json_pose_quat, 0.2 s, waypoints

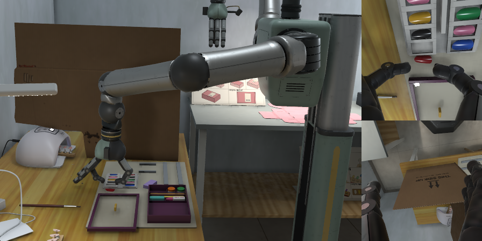R 279 -250 433, 0 0 -100, 0 100 0, 126, tips 0 -75 145, 23 74 147, 0 74 147, -23 74 147. L 613 241 29, 4 0 -100, -100 8 -4, 30, tips 0 25 129, 23 -103 129, 0 -23 131, -23 -99 132. Base. Camera 385 1426 565, 1 -96 -27, -100 -2 3
{"right": {"position": [0.279, -0.250, 0.433], "rotation": [0.001, 0.000, -1.000, 0.000], "gripper": 0.126, "thumb": [0.000, -0.075, 0.145], "index": [0.023, 0.074, 0.147], "middle": [0.000, 0.074, 0.147], "ring": [-0.023, 0.074, 0.147]}, "left": {"position": [0.613, 0.241, 0.029], "rotation": [0.014, -0.677, 0.736, -0.015], "gripper": 0.030, "thumb": [0.000, 0.025, 0.129], "index": [0.023, -0.103, 0.129], "middle": [0.000, -0.023, 0.131], "ring": [-0.023, -0.099, 0.132]}, "base": [0.000, 0.000, 0.000]}

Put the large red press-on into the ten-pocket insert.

{"right": {"position": [0.279, -0.251, 0.433]}, "left": {"position": [0.613, 0.242, 0.018], "rotation": [0.011, -0.690, 0.724, -0.012], "thumb": [0.000, 0.024, 0.128], "middle": [0.000, -0.023, 0.130], "ring": [-0.023, -0.103, 0.129]}}
